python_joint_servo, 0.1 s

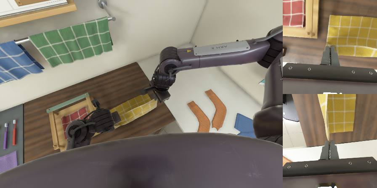R joints 92 41 -109 117 -70 -12 55, 402 -131 966, 9 3 -99, 94 34 10, 2. L joints -24 5 -15 135 -59 -103 93, 307 125 946, 27 10 -96, 34 -94 -1, 2. Torso joints 833. Base. Head -8 60. Camera 120 -10 1527, 49 -7 -87, -14 -99 0
right.servo_j([1.600, 0.708, -1.909, 2.050, -1.219, -0.212, 0.964])
right.gripper.move(0.002)
left.servo_j([-0.418, 0.096, -0.258, 2.352, -1.032, -1.794, 1.617])
left.gripper.move(0.002)
torso.move(0.833)
base.move(0.000, 0.000, 0.000)
head.move(-0.138, 1.049)

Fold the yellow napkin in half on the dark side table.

right.servo_j([1.583, 0.711, -1.919, 2.054, -1.214, -0.222, 0.964])
right.gripper.move(0.003)
left.servo_j([-0.435, 0.101, -0.262, 2.342, -1.029, -1.780, 1.625])
left.gripper.move(0.003)
